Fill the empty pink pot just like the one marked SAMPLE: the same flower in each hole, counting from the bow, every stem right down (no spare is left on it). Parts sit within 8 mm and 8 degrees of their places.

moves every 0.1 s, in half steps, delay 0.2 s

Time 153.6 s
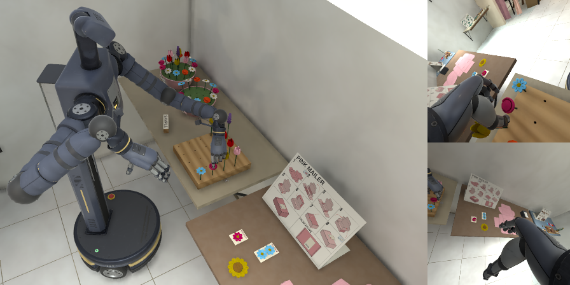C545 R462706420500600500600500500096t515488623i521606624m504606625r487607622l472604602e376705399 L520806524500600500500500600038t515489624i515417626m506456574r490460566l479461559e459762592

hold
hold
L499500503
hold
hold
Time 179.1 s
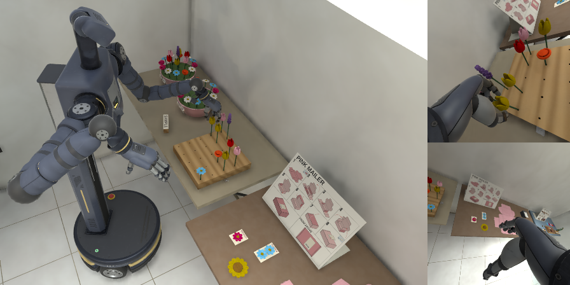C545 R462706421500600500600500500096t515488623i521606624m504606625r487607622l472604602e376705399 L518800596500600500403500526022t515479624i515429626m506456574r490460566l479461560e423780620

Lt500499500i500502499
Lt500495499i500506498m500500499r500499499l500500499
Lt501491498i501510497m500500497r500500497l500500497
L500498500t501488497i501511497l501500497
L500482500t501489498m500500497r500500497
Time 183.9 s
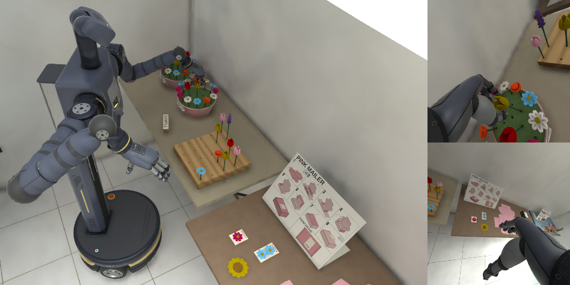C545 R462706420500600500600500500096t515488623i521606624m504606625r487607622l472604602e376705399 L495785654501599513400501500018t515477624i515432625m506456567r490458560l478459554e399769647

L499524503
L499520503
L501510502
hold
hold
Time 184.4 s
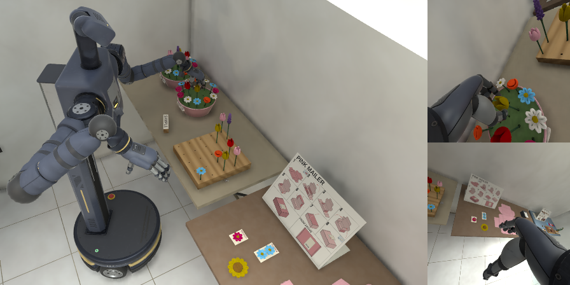C545 R462706421500600500600500500096t515488623i521606624m504606625r487607622l472604602e376705399 L495790655501599513400501500018t515477624i515432625m506456567r490458560l478459554e397770645

Lt499496499i500504499
Lt500499500i500501500
Lt500501500i500499500
Lt500502500i500498500
Lt500503500i500497500
Lt500504500i500496500
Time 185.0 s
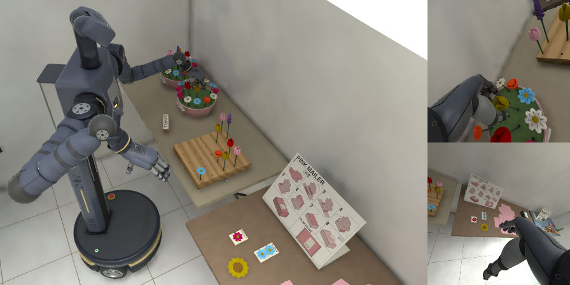C545 R462706421500600500600500500096t515488623i521606624m504606625r487607622l472604602e376705399 L495790655501599513400501500020t515479624i515431626m506456567r490458560l478459554e397770645

Lt500508500i500490500m500500502r500500502l500501502
Lt500506500m500500505r500500503l500501504
Lm500500506r500500503
Ll501501503
Lm500500503r500500502l501500501
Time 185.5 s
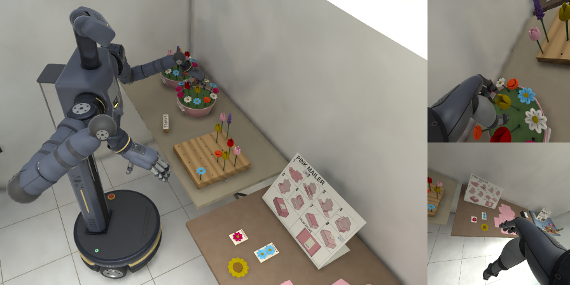C545 R462706421500600500600500500096t515488623i521606624m504606625r487607622l472604602e376705399 L495790655501599513400501500033t515486624i515420626m506456571r490458562l478460557e397770645

L500498500l500500501
L499492498l500500501
L499480498r500501501
L502468495
L506452487r500501501
L513444473498500501500r500501501
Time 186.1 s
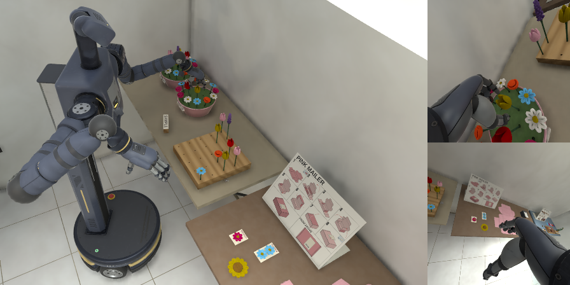C545 R462706421500600500600500500096t515488623i521606624m504606625r487607622l472604602e376705399 L495787655501599513400501500034t515487624i515420626m506456574r490459565l479461559e398769646

L533454451496500501500
L550472434494500500500e570502486
L559486424494500500500
L562496421494500500500
L560502423494500500500
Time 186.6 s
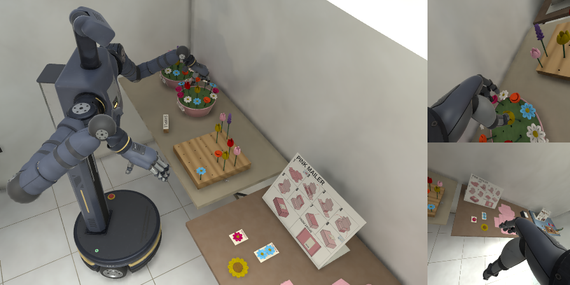C545 R462706421500600500600500500096t515488623i521606624m504606625r487607622l472604602e376705399 L504776642501600510400501500034t515487624i515420626m506456574r490460566l479461560e413768645

L559506424494500500500
L559512424493500498500
L560516423493500498500
L559522424494500500500
L556528429494500500500
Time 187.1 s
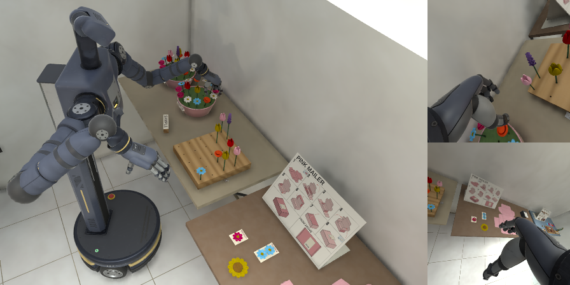C545 R462706421500600500600500500096t515488623i521606624m504606625r487607622l472604602e376705399 L521778621500600504400500500034t515487624i515420626m506456574r490460566l479461560e431770634

L543540445
L527548464497500499500
L511546485
L503536497499500498500
L500520500
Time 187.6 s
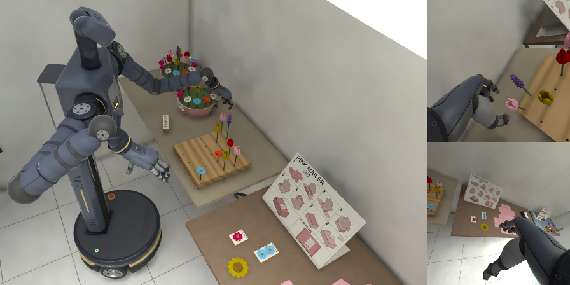C545 R462706420500600500600500500096t515488623i521606624m504606625r487607622l472604602e376705399 L533788605499600500400499500034t515487624i515420626m506456574r490460566l479461560e438772624

hold
hold
hold
hold
hold
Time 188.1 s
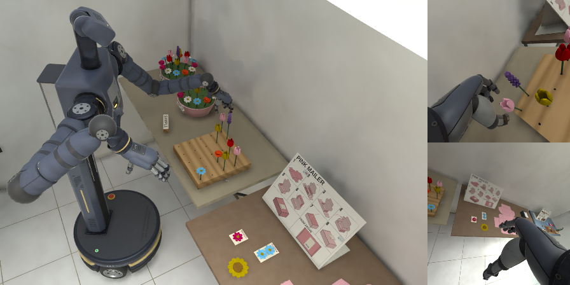C545 R462706420500600500600500500096t515488623i521606624m504606625r487607622l472604602e376705399 L533792605500600500400500500034t515487624i515420626m506456574r490460566l479461560e437772623

L499518498t500495500i500505500
L499534496
L499536498t500495500i500505500
L500526500t500496500i500505500
L500516500t500496500i500505500
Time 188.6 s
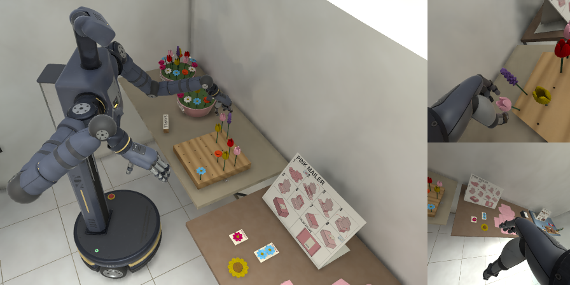C545 R462706420500600500600500500096t515488623i521606624m504606625r487607622l472604602e376705399 L533798605500600500400500500027t515482624i515425626m506456574r490460566l479461560e435774623

Li500506500
Lt500496500i500506500
Lt500496500i500506500
Lt500496500i500506500
Lt500499500i500503499
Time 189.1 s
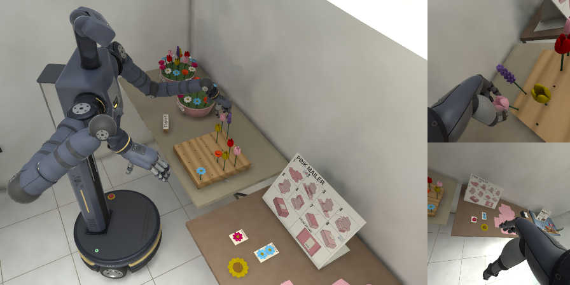C545 R462706421500600500600500500096t515488623i521606624m504606625r487607622l472604602e376705399 L533800605500600500400500500018t515477624i515432626m506456574r490460566l479461560e434774622

Lt501494499i501507498m500500499r500500499l500500499
Lt501489498i501510497m500500497r500500497l501500497
L500496500t501488497i501511497
L500482500t501487497i501512497m500500497r500500497l501499497
L500466500m500500497r500500497
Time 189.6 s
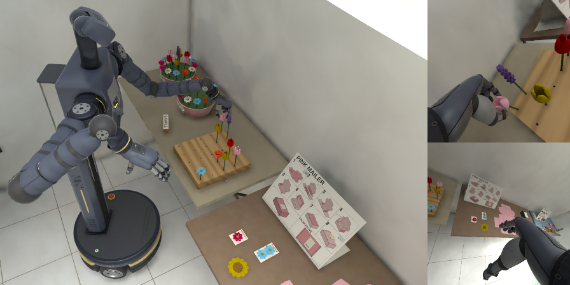C545 R462706421500600500600500500096t515488623i521606624m504606625r487607622l472604602e376705399 L533799605500600500400500500016t515476624i515434625m506456572r490460563l479461557e434774622

L500454500i502512497m500500497r500500497l500500498
L499448503m500500497r500500497l500500498
L496444512
L493442526501500502500m500500497r500499497l500499498
L487434544501500504500
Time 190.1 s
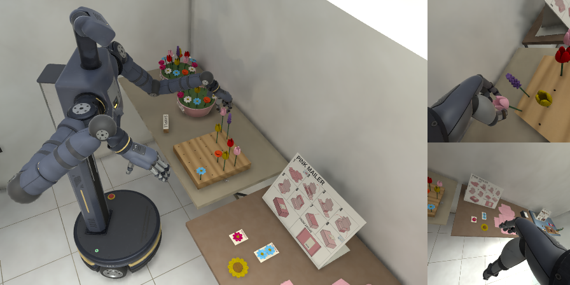C545 R462706420500600500600500500096t515488623i521606624m504606625r487607622l472604602e376705399 L533787606500600500400500500016t515476624i515434625m506456568r491460559l479460554e438771624

L481430561502500506500m500500497l500499498
L480430570502500506500m500499497r499499499
L479432573502500506500
L476436576502500506500
L475442580502500506500r500498499l500499499
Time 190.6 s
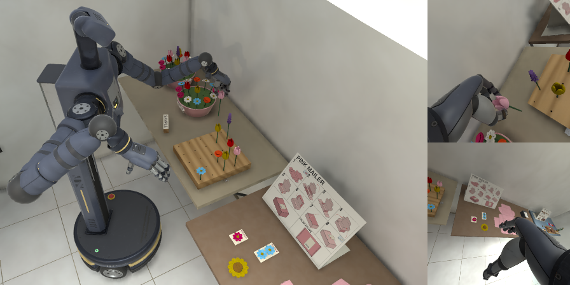C545 R462706421500600500600500500096t515488623i521606624m504606625r487607622l472604602e376705399 L528768622496600502400496500016t515476624i515434625m507455563r490459557l478459552e441763634

L472448584502500506500
L471456586504500505500
L469468591504500505500
L467484592502500506500
L468516583502500506500e465498526
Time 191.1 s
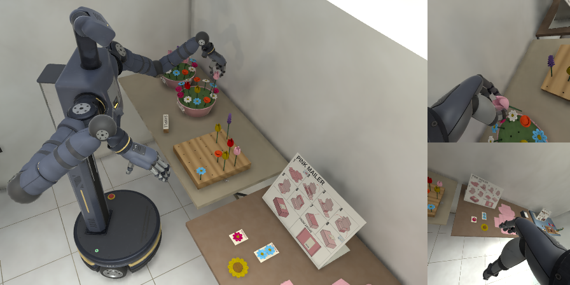C545 R462706421500600500600500500096t515488623i521606624m504606625r487607622l472604602e376705399 L519755646491600505400491500016t515476624i515434625m507455563r490457556l478458551e438754647

L469546570
L477566545503500503500
L485570523503500503500
L490558508
L494540502
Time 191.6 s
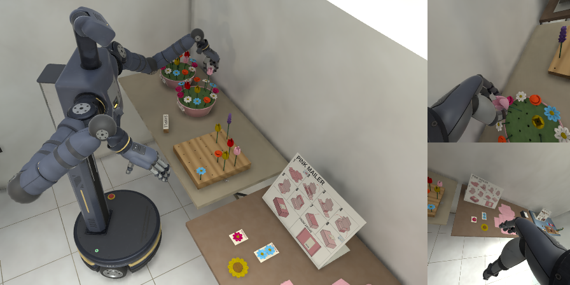C545 R462706421500600500600500500096t515488623i521606624m504606625r487607622l472604602e376705399 L512767662488599506401488500016t515476624i515434625m507455563r490457556l478458551e427757651

L498520501
hold
hold
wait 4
L498516501497500499500
L496530501
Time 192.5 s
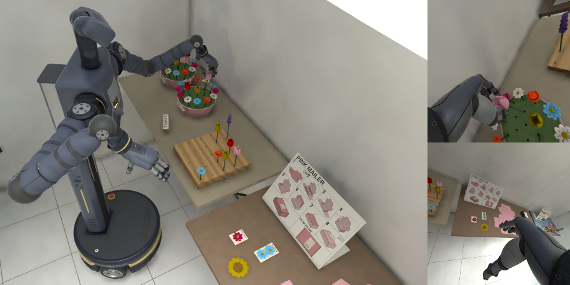C545 R462706421500600500600500500096t515488623i521606624m504606625r487607622l472604602e376705399 L511773662488599507401488500016t515476624i515434625m507455563r490457556l478458551e425759650

L496532500497500499500
L496526501
L496518501
L498512501
L500508500
